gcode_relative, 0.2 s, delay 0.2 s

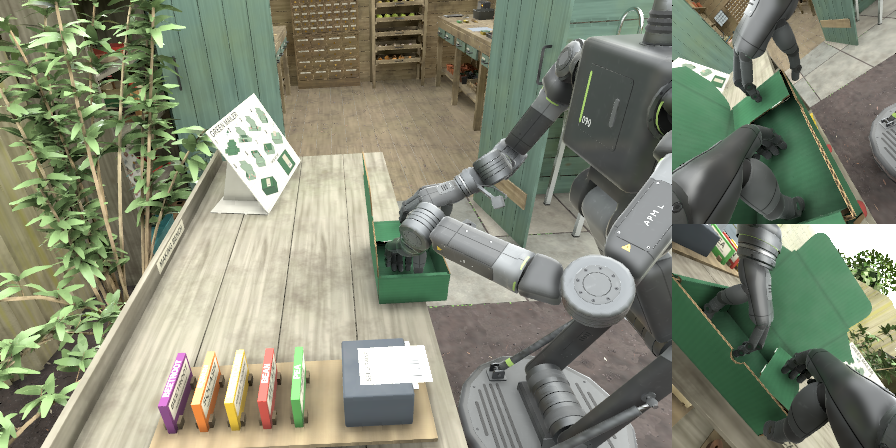R 405 -70 928, 35 -15 -92, 92 22 32, 71, tips 15 4 124, 21 90 125, 4 90 125, -12 90 121, -27 89 109. L 451 67 878, 1 3 -100, -15 99 3, 71, tips 15 -4 124, 22 -90 125, 4 -90 125, -12 -90 122, -28 -92 108. Base. Camera 590 888 1519, 3 -86 -51, -100 0 -5

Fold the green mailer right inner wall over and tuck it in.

T1 G91 G1 X-1.3 Y3.0 Z-7.5 A-6.1 B2.8 C0.3 S70.4
T2 G91 G1 X0.0 Y0.4 Z0.0 A0.0 B0.0 C0.0 S76.3
T2 M100 (index) -1.2 0.6 0.4
